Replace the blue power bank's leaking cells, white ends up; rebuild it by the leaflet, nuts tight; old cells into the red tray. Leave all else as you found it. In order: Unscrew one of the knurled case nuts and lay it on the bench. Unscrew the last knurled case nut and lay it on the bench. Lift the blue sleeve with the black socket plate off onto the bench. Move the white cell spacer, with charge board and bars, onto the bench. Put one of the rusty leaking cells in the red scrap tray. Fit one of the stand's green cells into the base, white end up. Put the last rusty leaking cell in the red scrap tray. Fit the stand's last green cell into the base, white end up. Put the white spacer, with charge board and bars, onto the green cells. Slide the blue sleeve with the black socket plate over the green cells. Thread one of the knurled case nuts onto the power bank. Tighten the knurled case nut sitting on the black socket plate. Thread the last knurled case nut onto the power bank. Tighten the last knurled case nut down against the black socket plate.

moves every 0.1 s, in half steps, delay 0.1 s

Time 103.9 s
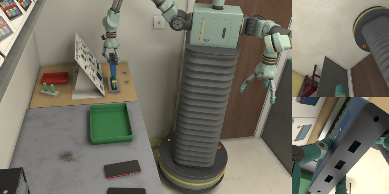C533 R452688636500600500598500518062t500481648i542525647m459525647e483568655 L634668523500600500401500515142t500582647i571459647m429459647e693619561

R568488457e523480469
R591504438e521488447
R600522427e516500421
R593550429e503522401
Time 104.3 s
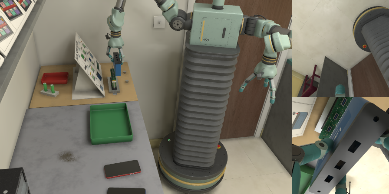C533 R460686630499600500598501518062t500481648i542525647m459525647e487564651 L634668523500600500401500515142t500582647i571459647m429459647e693619561

R575578443e488548384
R554604461e473576380
R533614477
R518606491
